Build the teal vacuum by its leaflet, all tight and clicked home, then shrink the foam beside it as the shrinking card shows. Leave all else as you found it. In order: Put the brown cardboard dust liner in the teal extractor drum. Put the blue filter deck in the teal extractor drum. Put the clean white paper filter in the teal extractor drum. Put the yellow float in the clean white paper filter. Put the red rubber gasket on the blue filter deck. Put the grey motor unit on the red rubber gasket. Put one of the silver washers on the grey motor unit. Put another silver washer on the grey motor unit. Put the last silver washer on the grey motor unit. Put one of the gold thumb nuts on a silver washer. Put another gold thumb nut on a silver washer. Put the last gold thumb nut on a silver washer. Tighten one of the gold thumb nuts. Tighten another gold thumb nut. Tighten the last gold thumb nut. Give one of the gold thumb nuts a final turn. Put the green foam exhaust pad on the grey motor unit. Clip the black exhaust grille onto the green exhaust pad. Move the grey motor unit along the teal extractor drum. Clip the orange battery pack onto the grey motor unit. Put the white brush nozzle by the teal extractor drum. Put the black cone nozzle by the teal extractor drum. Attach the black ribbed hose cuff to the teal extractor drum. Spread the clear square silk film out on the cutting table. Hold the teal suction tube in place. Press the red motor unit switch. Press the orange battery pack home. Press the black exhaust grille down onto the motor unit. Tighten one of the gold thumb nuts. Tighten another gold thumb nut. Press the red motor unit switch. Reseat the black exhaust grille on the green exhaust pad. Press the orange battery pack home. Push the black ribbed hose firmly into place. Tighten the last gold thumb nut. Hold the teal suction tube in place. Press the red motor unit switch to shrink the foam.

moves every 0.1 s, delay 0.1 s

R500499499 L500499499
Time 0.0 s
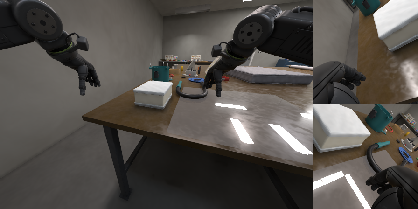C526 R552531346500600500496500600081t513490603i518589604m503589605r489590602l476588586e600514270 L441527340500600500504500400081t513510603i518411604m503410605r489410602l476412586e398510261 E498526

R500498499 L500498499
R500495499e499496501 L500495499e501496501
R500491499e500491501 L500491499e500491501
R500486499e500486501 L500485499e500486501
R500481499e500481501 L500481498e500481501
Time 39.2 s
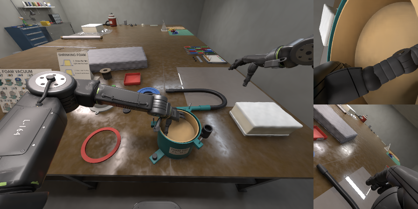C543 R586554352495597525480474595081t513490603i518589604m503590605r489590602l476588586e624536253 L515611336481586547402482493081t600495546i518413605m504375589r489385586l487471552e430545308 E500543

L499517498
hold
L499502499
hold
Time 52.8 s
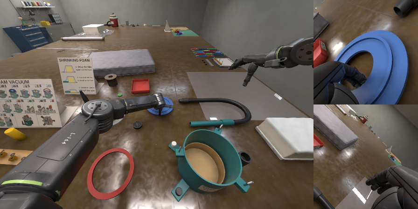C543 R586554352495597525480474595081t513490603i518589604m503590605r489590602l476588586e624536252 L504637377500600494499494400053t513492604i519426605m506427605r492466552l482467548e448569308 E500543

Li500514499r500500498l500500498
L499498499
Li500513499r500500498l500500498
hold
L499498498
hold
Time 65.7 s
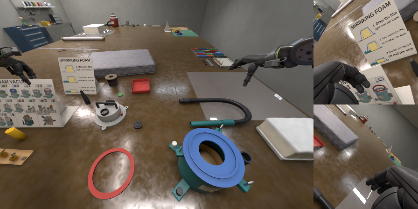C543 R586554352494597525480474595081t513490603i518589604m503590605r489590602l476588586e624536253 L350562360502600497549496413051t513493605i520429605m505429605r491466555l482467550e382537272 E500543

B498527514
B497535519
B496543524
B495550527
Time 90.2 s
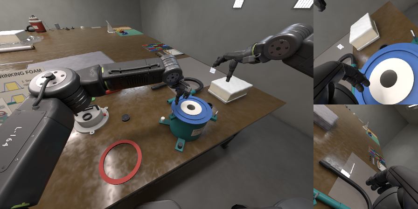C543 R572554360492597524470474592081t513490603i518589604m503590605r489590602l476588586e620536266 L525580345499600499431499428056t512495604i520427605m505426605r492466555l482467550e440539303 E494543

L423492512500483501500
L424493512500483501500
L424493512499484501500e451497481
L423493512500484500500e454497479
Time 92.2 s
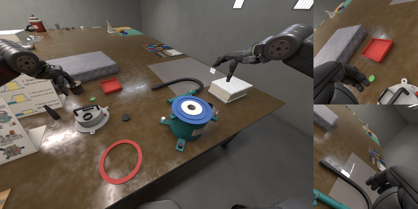C543 R572554360492597524470474592081t513490603i518589604m503590605r489590602l476588586e621536266 L392569348500600499527499404056t512495604i520426605m505426605r492466555l482467550e376542256 E494543

L425493482500483501500
L426493481500483501500e494502482
L427493479500482501500e496499485
L428493475500482501500
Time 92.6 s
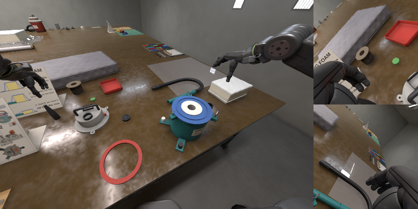C543 R572554360492597524470474592081t513490603i518589604m503590605r489590602l476588586e621536266 L370567343500600499544499410056t512495604i520426605m505426605r492466555l482467550e374544250 E494543

L430493471500482501500
L431493469500483501500
L431493468500483501500
L431493467500483501500
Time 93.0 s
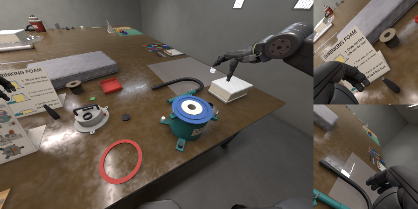C543 R572553361492597524470474592081t513490603i518589604m503590605r489590602l476588586e621536266 L346564334500600499562499421056t512495604i520426605m505426605r492466555l482467550e372543245 E494543

L431492467500482501500
L431492467500482501500
L432492467500482501500e505489512
L444494473500486501500
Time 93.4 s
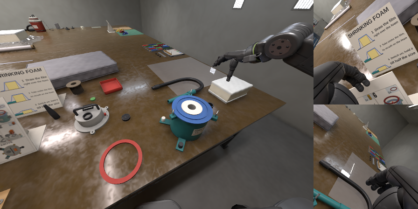C543 R572553361492597524470474592081t513490603i518589604m503590605r489590602l476588586e621536266 L319562321501600499578499438056t512495604i520426605m505426605r492466555l482467550e373542246 E494543

L467496483500491502500
L487497492500496502500
hold
L500498499
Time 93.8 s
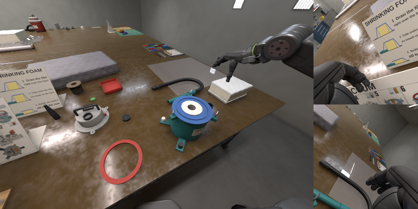C543 R572554361492597524470474592081t513490603i518589604m503590605r489590602l476588586e621536266 L310562317501600500583499444056t512495604i520426605m505426605r492466555l482467550e374541248 E494543

hold
hold
B500499501
B504495509
B511488524
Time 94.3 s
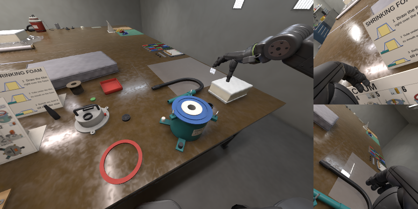C543 R572554361492597524470474592081t513490603i518589604m503590605r489590602l476588586e621536266 L310562317500600499583500444056t512495604i520426605m505426605r492466555l482467550e374541248 E494543

R502501501 B518479541
B524472554
B528468562
B529467565
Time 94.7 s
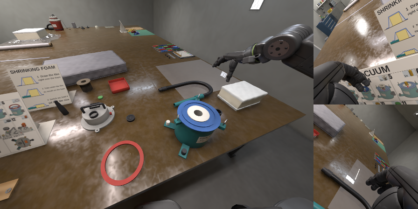C543 R573554361492597525470474592081t513490603i518589604m503590605r489590602l476588586e622536267 L310562318500600499583500444056t512495604i520426605m505426605r492466555l482467550e375541249 E494543

B528468564
B525472557
B520478545
B513485529
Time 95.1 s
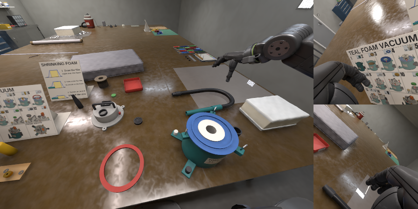C543 R572554361492597524470474592081t513490603i518589604m503590605r489590602l476588586e620536266 L310561317500600499583500444056t512495604i520426605m505426605r492466555l482467550e373541248 E494543

B505494512
hold
hold
hold
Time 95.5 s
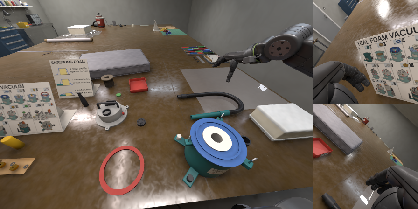C543 R572554360492597524470474592081t513490603i518589604m503590605r489590602l476588586e621536265 L310561317500600499583500444056t512495604i520426605m505426605r492466555l482467550e373541247 E494543

hold
hold
L502499500
hold
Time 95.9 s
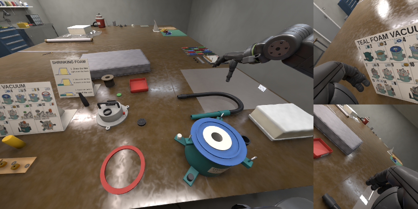C543 R572554361492597524470474592081t513490603i518589604m503590605r489590602l476588586e621536266 L310561317500600499583500444056t512495604i520426605m505426605r492466555l482467550e374541248 E494543

hold
hold
hold
hold
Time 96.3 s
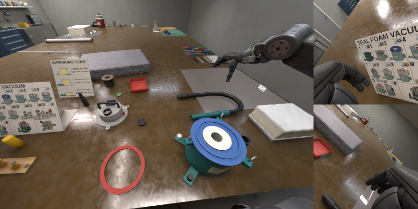C543 R572554361492597524470474592081t513490603i518589604m503590605r489590602l476588586e621536267 L310561317500600500583500444056t512495604i520426605m505426605r492466555l482467550e374541248 E494543

E508500
E531500
E564500
E596500
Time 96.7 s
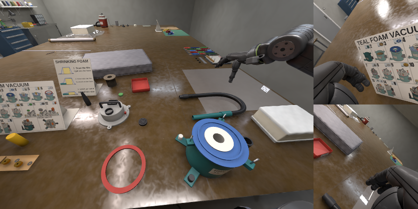C543 R577554358493597525474474593081t513490603i518589604m503590605r489590602l476588586e622536261 L313561325500600499580500441056t512495604i520426605m505426605r492466555l482467550e374541253 E496543

E618500
E623500
E612500
E585500
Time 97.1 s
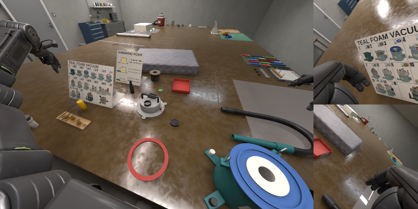C543 R626554310505597525517474595081t513490603i518589604m503590605r489590602l476588586e624536204 L375561397500600500546500411056t512495604i520426605m505426605r492466555l482467550e398541306 E522543

hold
hold
hold
hold
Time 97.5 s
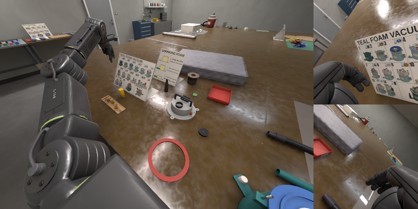C543 R644554270512597523544474586081t513490603i518589604m503590605r489590602l476588586e612536169 L429561426499600500518500402056t512495604i520426605m505426605r492466555l482467550e425541332 E539543

hold
hold
hold
L500522498
L500545498
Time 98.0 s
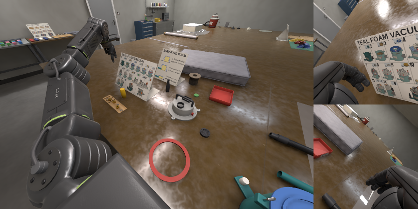C543 R644554269512597523544474586081t513490603i518589604m503590605r489590602l476588586e611536168 L429562426499600500518500402056t512495604i520426605m505426605r492466555l482467550e425541332 E539543

L500562498
L499567498
L500568498
L500567497
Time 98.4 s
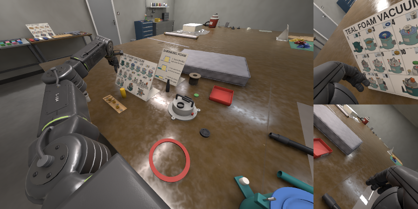C543 R644554269512597523544474586081t513490603i518589604m503590605r489590602l476588586e612536168 L430582426499600500518500402056t512495604i520426605m505426605r492466555l482467550e420548330 E539543

L501567497
L500564497501500499500
L500545498
hold
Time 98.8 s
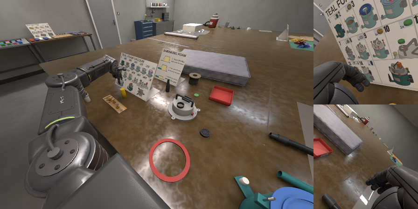C543 R644554269512597523544474586081t513490603i518589604m503590605r489590602l476588586e611536168 L430605426499600500518500402056t512495604i520426605m505426605r492466555l482467550e418554329 E539543

hold
L500500498
hold
hold
hold
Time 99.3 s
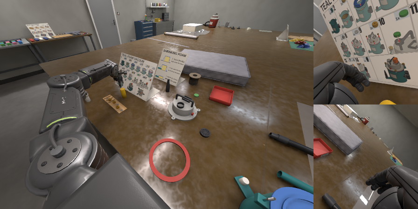C543 R644554269512597523544474586081t513490603i518589604m503590605r489590602l476588586e611536168 L430609425500600500518500402056t512495604i520426605m505426605r492466555l482467550e418555329 E539543

hold
L502499498
hold
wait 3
L500511498
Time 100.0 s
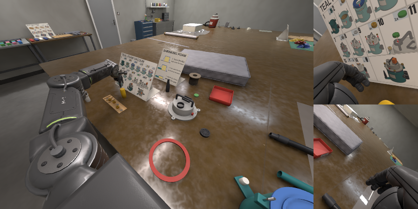C543 R644554269512597523544474586081t513490603i518589604m503590605r489590602l476588586e611536168 L430609425500600500518500402056t512495604i520426605m505426605r492466555l482467550e418555329 E539543

L500521496
L500525496499500500500
L500523497e505502503
L500520498
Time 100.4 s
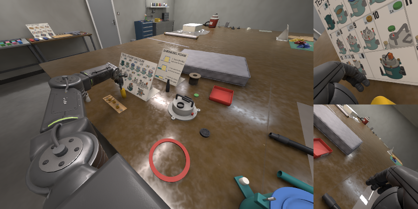C543 R644554269512597523544474586081t513490603i518589604m503590605r489590602l476588586e611536169 L430614425500600500518500402056t512495604i520426605m505426605r492466555l482467550e418557329 E539543

L500517498
L499511499
L500505499
hold
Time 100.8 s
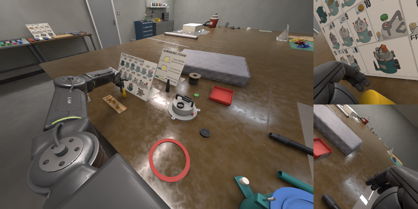C543 R644554269512597523544474586081t513490603i518589604m503590605r489590602l476588586e611536168 L430621424500600500518500402056t512495604i520426605m505426605r492466555l482467550e420558330 E539543

hold
hold
Lt500494500i500506500m500505500
hold
Lt500494500m500505500
